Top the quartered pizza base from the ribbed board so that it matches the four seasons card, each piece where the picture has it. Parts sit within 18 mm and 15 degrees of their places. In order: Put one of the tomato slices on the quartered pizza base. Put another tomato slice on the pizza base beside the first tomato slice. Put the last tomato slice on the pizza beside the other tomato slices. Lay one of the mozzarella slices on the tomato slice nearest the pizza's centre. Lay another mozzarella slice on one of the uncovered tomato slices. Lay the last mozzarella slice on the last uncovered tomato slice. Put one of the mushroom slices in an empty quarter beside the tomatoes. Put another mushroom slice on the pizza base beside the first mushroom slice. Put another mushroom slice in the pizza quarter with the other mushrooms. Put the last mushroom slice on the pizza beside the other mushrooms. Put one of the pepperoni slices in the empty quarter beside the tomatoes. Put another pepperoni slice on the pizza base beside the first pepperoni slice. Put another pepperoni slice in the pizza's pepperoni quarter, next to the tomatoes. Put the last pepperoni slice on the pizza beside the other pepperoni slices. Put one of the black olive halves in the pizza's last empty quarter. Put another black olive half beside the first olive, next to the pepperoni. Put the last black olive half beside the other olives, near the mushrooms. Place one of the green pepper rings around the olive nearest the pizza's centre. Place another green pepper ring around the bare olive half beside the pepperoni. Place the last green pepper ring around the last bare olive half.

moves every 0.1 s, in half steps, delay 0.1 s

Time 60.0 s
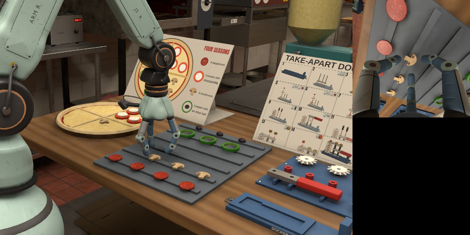C519 R489612511500600500564500577050t500467647i529516646m472516647e444482481

R500532502m501500500
R500524500t500507500i495497500m506497500
R500514500t500513500i490494500m511494500
R500508500t500513500i490494500m511493500
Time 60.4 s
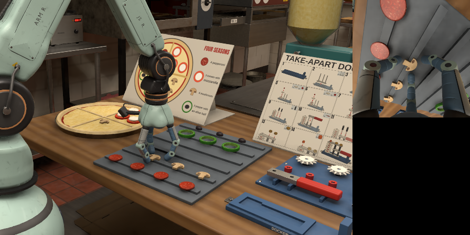C519 R489618511500600500564501577046t500469647i527516646m474516647e448484484

Rt500506500i490494500m505497500
Ri499500500
R496506500t500504498i496497498m507496497
Rt500508497i493495496m512494495
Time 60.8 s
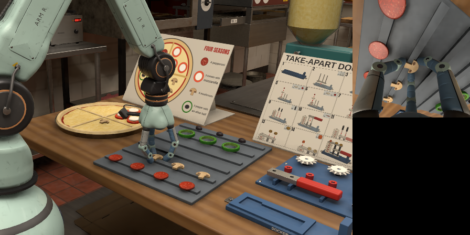C519 R490619511501600500564500577032t500478647i520512648m477513648e448484484

R496502500t500510495i489493494m515491493
R496486502
R496466506t500509496m512492495
R484458527502502500500m512493495
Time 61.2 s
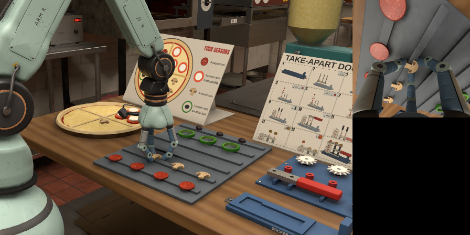C519 R489618511500600500564500577028t500480646i519511646m479512647e447484484

R470462550
R461478567500502500500
R456492579500504502500t500507498i492496497m510494496
R456498581500504502500t500508497i491495496m511493495
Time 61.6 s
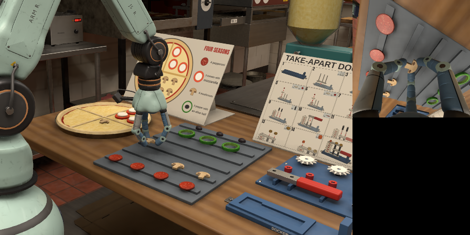C519 R484610521501600500565500576026t500481646i519510646m480512647e440481484

R454500579
R454500581502504500500
R454500581502504502500
R454500581502504502500
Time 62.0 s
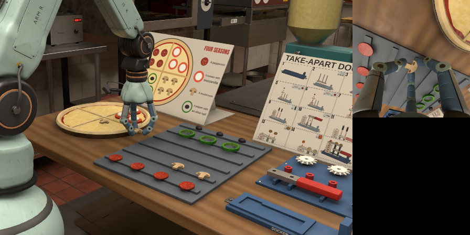C519 R474610539501600499567500574026t500481646i519510646m480511646e438483491

R454500579
R454500579502502500500
R454502579500504502500
R459504575
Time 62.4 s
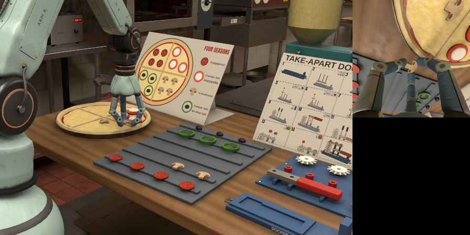C519 R462610559501600500569500573026t500481646i519510646m480511646e436488502

R461510569502504500500
R470518552
R480524533502502500500
R491526515
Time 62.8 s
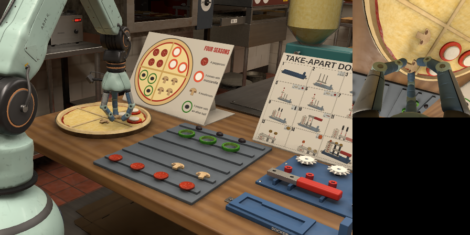C519 R455612571501600499571500571026t500481646i519510646m480511646e434492509

R500524504t500506498i493496497m508495497
R502518500t500502499i498499499m503498499
R500510500t500499500i501501500m499501500
R500504500t500497500i503502500m497502500
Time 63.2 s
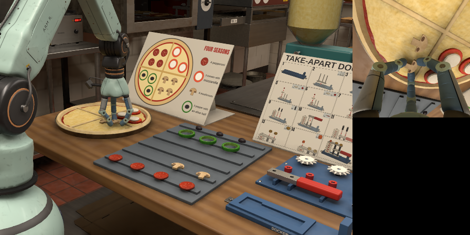C519 R454617573500600500571500571027t500481646i519510646m480511647e435495513

Rt500495500i504502500m496503500
Rt500491500i506504500m494504500
Rt500490500m494504500
Rt500491500i502502501m494503500
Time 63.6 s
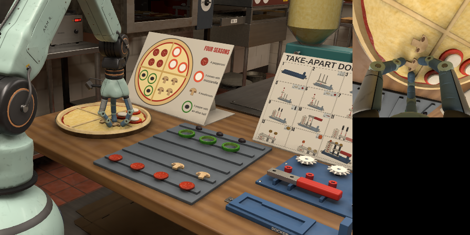C519 R454618573500600500571500571035t500476646i523513646m477513646e435495513

R500498500t500494500
R500482498i501500500
R505466492t500501500i499499500m501499500
R520464469500498500500i500500499
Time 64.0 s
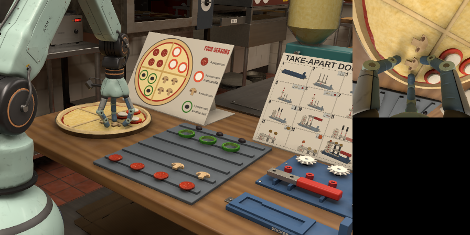C519 R454616573500600500571500571048t500467646i525515647m472516646e435494512

R538472447500496500500t500501500i502501500m501500500
R549484429500494500500t500499500i503502500m499501500
R556496418498494500500
R558500414498494500500
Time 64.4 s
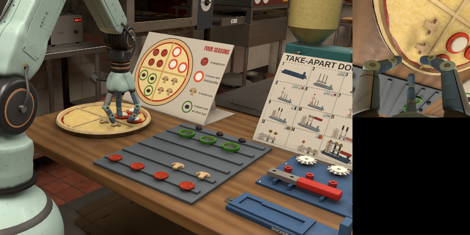C519 R463610560500600501568499573048t500468646i527516646m472516646e437487501

R560500414498494500500
R560500414498494500500
R560500414500494498500
R558500414500494498500
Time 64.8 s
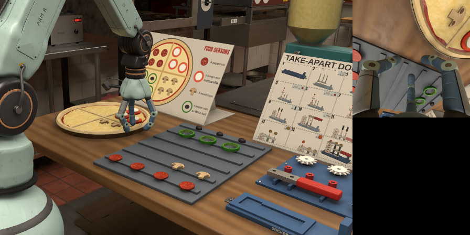C519 R475610543499600500565500576050t500467646i528516646m472516646e440485494

R558500414498494500500
R560500416498494500500
R560502416498494498500
R558504414498494498500
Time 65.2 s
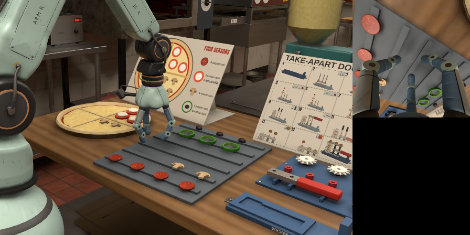C519 R488610525499600501562500579050t500467646i528516646m472517646e443483486

R558506414498494498500
R554510424498494498500
R547512433498494500500
R535508452498496500500
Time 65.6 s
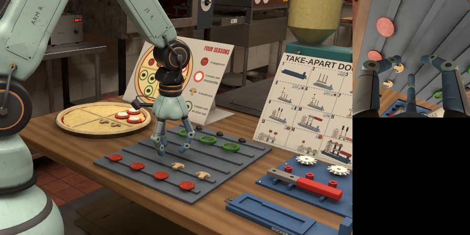C519 R500611506500600501558499582050t500467646i528516646m472517646e448483480

R522504468498496498500
R509502485498496498500
R502500496
hold
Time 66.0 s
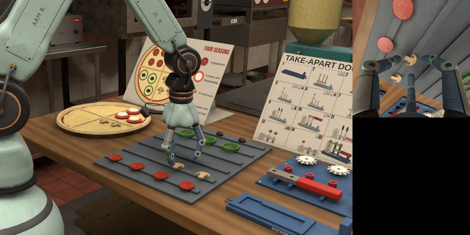C519 R505612499500600501555500583050t500467646i528516646m472517646e451484478

hold
R500516502
R498530502
R498532502t500503499i495497499m505497499
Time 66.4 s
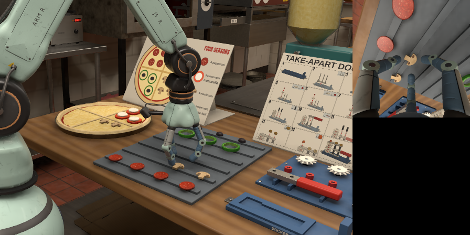C519 R505614499500600500555500584050t500467646i528516646m472517646e452485479

R500524500t500504500i497498500m503498500
R500514500t500511500i490494500m509494500
R500506500t500510501i491495501m509495501
R500502500t500511500i490495500m509495500
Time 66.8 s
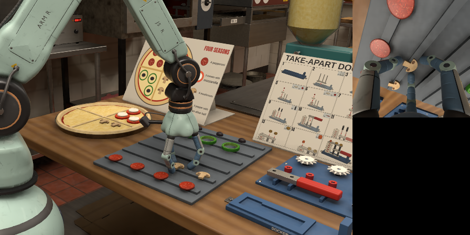C519 R505619499500600500555500584041t500471646i524514646m475514646e456487480

Rt500502499i497498499m503499499
Rt500504497i493495496m506496496
Rt500507496i488493494m510494494
R500500498
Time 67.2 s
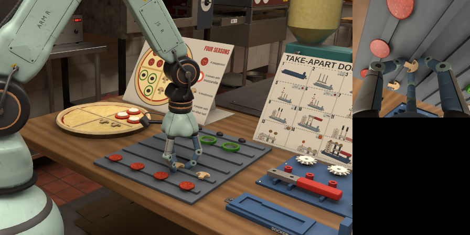C519 R505619499500600500555500584030t500477646i521512647m481511646e456487480

R498484500i489494495m508495496
R494464506
R478458523500502500500i491494496
R459462541500504500500
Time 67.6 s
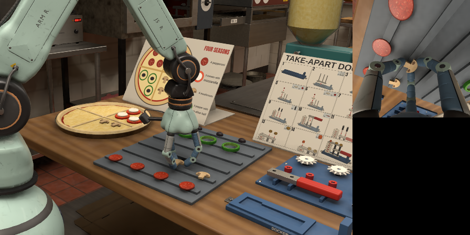C519 R504615499500600500555500584027t500478646i518511646m481510645e453485479

R442478560500504500500
R431492569500504502500
R428498575500504502500
R429500573500504502500
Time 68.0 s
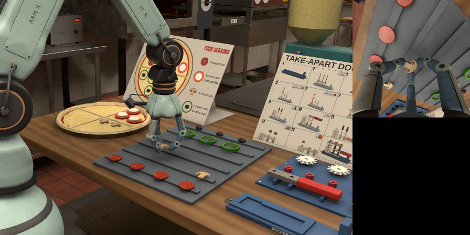C519 R493610511500600500558500582026t500478646i518510645m482510645e444482481

R427500575502506502500
R429500573
R429500573502504502500
R427500575502504502500
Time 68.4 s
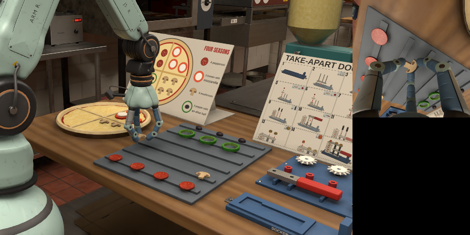C519 R477610527501600499560500580026t500478646i518510645m482510645e438481486

R427500575502504502500
R427502575500504502500
R428502575500506502500
R428500575
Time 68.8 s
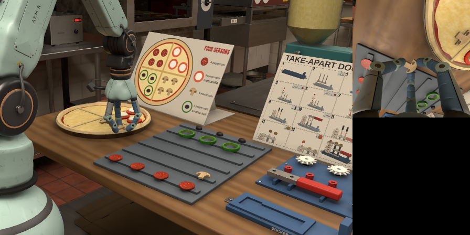C519 R461610544500600499563500578026t500478646i518510645m482510645e434482492

R429500573502504502500
R429502571502504502500
R433504567502504502500
R444508560502504500500t500507498i493495497m507495498
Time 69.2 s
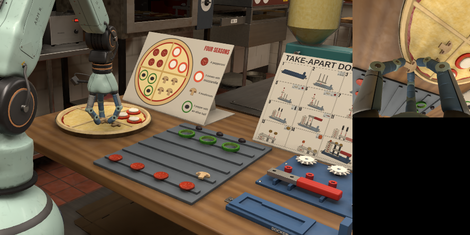C519 R445610560500600499566500576026t500478646i518510645m482510645e429486501

R459518543502504500500
R472524528502504502500
R487526513
R496524504t500505498i494496498m506496498
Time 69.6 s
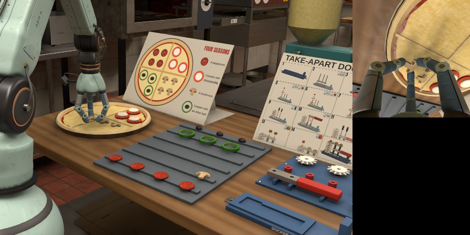C519 R436613570500600499568500573026t500478646i518510646m482510646e426490508

R500518500t500502499i498499499m502499499
R502510500t500499500i501501500m499501500
R500506500t500497500i503502500m497502500
Rt500495500i504502500m496502500
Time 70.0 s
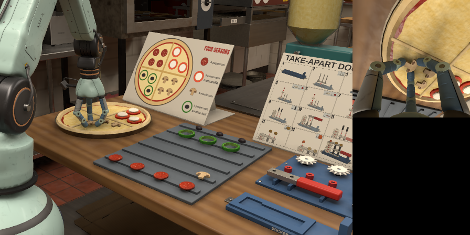C519 R435617570500600500568500573028t500478646i519511646m481510646e427492511

Rt500494500i506503500m494504500
Rm494504500
Rm494504501
R502498498t500498501m496504501
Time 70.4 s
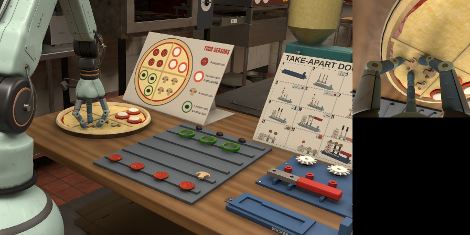C519 R435618570500600500568500573039t500472646i524514646m476513646e427492511

R502482498m497503501
R506466494m497502500
R526464476t500499500i501501500m499501500
R547472453500498500500t500498500i502501501m499500500
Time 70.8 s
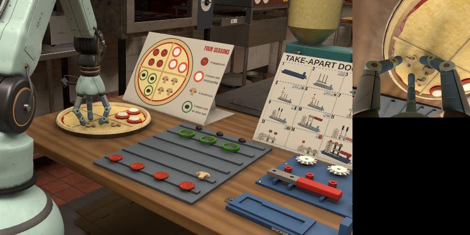C519 R436614570500600500568500573045t500470647i525514646m472516647e427490509

R565484436500496500500t500497500i503502501
R577494427500496500500
R582500424498496498500i502501500
R580500421498496498500
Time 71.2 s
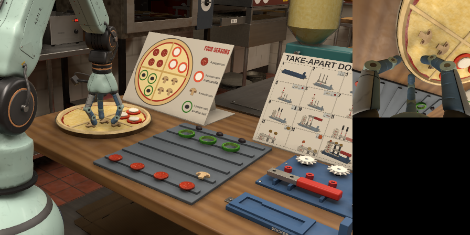C519 R449610557499600501566500575049t500467647i528516647m471517647e431485499

R580500421498496498500
R582500422498496498500
R582500422498496498500
R582500422498496498500
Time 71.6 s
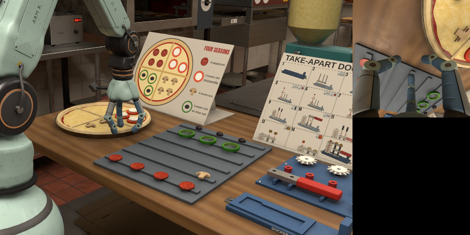C519 R466610540500600500564500577050t500467647i528516647m471517647e436482491

R582500422498496498500
R582500422498496498500
R582500422498496500500
R582502422498496500500
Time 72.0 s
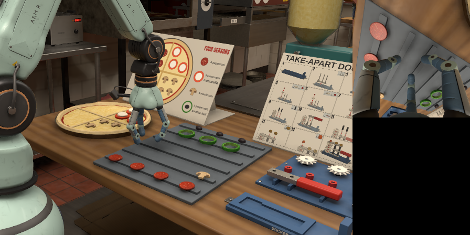C519 R484610522500600500562500579050t500467647i529516647m471517647e441482484

R582502424498496498500
R580500421498496498500
R582502420498496498500
R580506423498496498500
